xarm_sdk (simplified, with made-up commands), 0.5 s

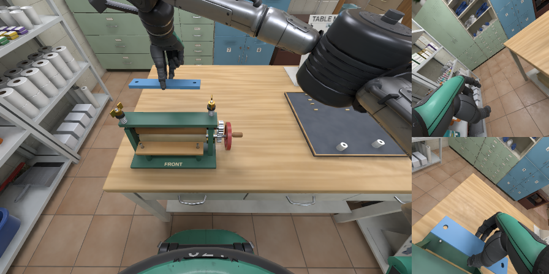R 548 119 222, -21 3 -98, 98 1 -21, 40, tips 15 1 125, 21 56 124, 3 55 123, -9 33 68, -20 34 62. L 335 580 254, 17 2 -99, -98 -10 -17, 24, tips 22 -28 125, 21 -99 125, 5 -36 72, -9 -33 67, -19 -33 62. Base. Head 0 46. Camera 134 1 484, 60 0 -80, 0 -100 0
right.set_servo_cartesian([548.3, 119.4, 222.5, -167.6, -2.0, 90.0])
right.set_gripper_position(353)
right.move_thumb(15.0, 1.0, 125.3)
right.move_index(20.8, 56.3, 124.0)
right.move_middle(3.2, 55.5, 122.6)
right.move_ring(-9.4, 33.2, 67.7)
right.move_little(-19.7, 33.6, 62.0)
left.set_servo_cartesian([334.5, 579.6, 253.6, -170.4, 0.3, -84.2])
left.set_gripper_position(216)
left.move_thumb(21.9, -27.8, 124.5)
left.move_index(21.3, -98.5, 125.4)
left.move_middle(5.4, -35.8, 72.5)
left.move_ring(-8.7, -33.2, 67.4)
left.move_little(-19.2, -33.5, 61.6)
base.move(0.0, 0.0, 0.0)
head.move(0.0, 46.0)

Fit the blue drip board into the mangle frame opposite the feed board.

right.set_servo_cartesian([555.6, 110.3, 132.8, -164.1, -2.4, 91.0])
right.set_gripper_position(222)
right.move_thumb(14.4, 10.4, 126.1)
right.move_index(20.6, 52.3, 122.7)
right.move_middle(3.7, 51.0, 120.5)
right.move_ring(-9.5, 33.1, 67.3)
right.move_little(-18.2, 33.8, 62.1)
left.set_servo_cartesian([334.4, 578.8, 254.2, -170.3, 0.3, -84.2])
left.set_gripper_position(215)
left.move_thumb(22.5, -27.5, 124.1)
left.move_index(21.2, -99.0, 125.5)
left.move_middle(5.4, -35.7, 72.4)
left.move_ring(-9.0, -33.6, 66.6)
left.move_little(-18.4, -33.5, 61.8)
